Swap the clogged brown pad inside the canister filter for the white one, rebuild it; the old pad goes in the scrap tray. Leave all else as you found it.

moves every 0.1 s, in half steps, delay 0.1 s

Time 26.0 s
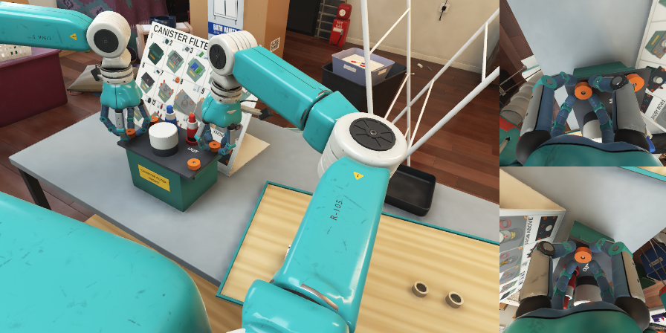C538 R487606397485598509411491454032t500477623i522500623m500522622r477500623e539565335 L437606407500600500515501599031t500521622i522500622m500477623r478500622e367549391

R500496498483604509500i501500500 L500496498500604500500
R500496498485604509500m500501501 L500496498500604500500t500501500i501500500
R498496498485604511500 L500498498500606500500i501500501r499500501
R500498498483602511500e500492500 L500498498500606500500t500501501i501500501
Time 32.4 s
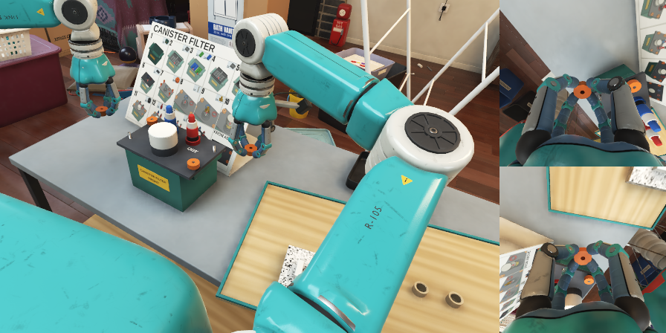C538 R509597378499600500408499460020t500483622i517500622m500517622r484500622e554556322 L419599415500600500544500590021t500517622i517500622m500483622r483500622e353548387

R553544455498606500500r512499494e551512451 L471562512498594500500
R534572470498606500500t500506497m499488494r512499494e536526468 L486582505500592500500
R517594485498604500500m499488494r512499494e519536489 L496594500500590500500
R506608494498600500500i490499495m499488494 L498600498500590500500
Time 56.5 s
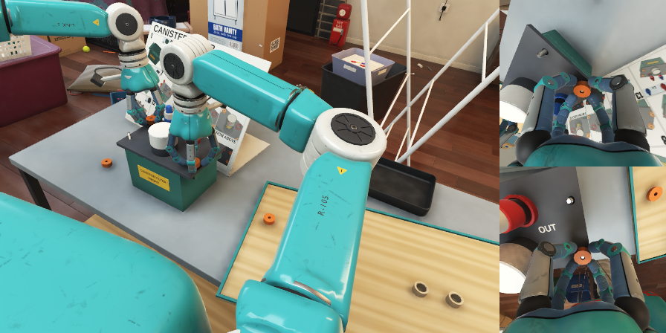C538 R476607382500600500483500402029t500479622i521500623m500521623r479500623e533564338 L445605422515598491429517568029t500520622i522500623m500478623r479500622e375548391

R500498498500610500500e504492496 L498498498517608491500t500503501r498500501
R500498498500610502500t500499501 L500498498517608491500m500499500r498500501
R500496500500612502500 L500496498517610489500i501500500
R500496500500612500500 L500496498515610489500
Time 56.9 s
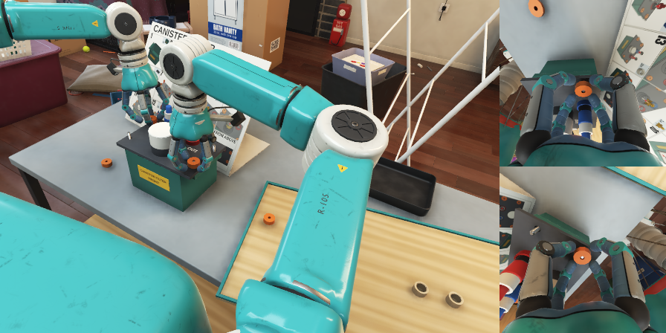C538 R476607382500600501415500447033t500477623i524500623m500523623r477500623e533563337 L445605422515599491503509600033t500523623i523500623m500477623r477500623e375552392

R498496498500610500500e498490498 L500496500517610491500r499500500e500510502
R498498498500610500500 L500498498517610491500
R500498498498612502500 L500496496517610489500
R500498498498612502500e500490498 L498498498515610489500
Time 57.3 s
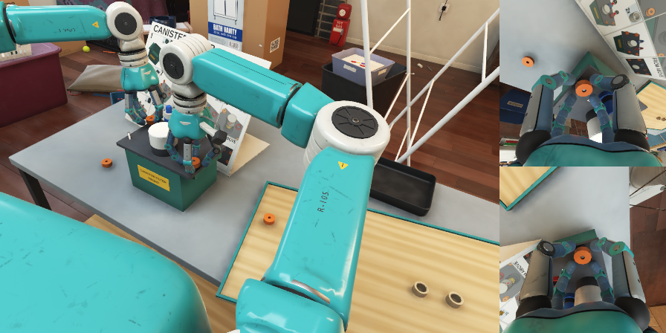C538 R476607382500600501404500529033t500477623i524500623m500524623r477500623e533562337 L445605422514599491576495564033t500523623i524500623m500477623r477500623e374555393

R500496498500612500500 L498498500515608489500
R498496498500610500500 L500496498517608489500
R498498498500610502500 L500498498517608491500
R500498498500612500500 L500498498517610491500
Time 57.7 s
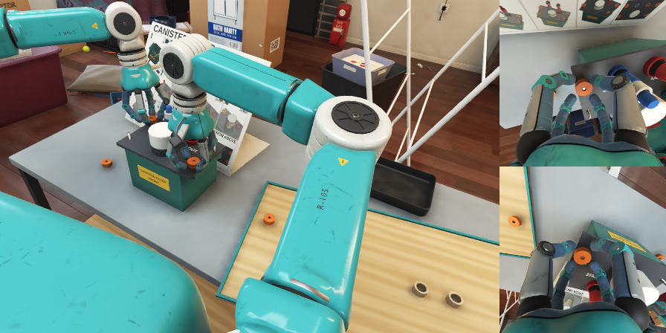C538 R476607382500600500458500591033t500477623i524500623m500524623r477500623e533560337 L445605422515598491598484486033t500523623i524500623m500477623r476500623e374558393

R500496498500610500500e500484496 L500498498517610489500
R498496498500610502500 L498496498515610489500
R500496498500610502500 L498496498515608491500e500504500
R502498500500610500500 L502498498517608491500
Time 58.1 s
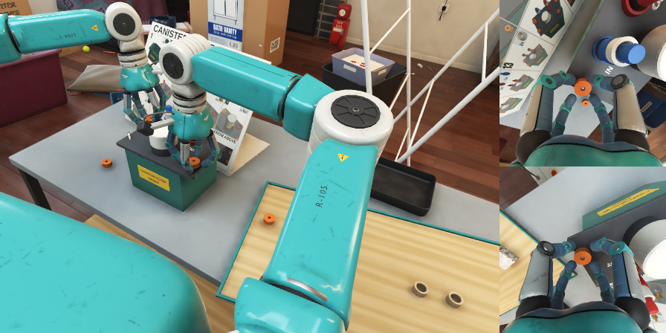C538 R476607382500600501540500592033t500477623i524500623m500524623r477500623e533557336 L445605422515598491553484417033t500523623i524500623m500477623r476500623e374560394

R500498498500610500500 L500498498517610489500
R498498498500612502500 L498498498515610489500
R498496498500586502500 L500496500512584493500
R498496498500542500500 L500496498506540496500
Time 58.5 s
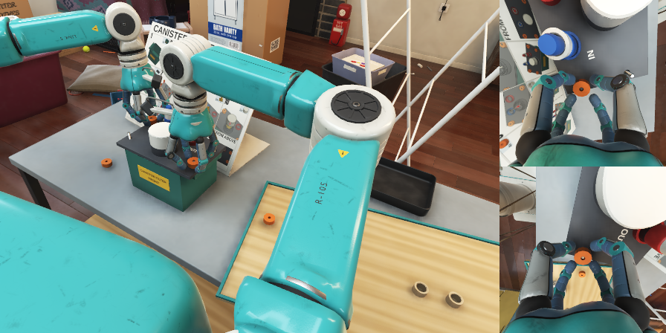C538 R476607382500600501594500533033t500477623i524500623m500524623r477500623e533555336 L445605422515598491476495403033t500523623i524500623m500477623r476500623e374562394

hold
hold
L500496498500500500500
hold
hold
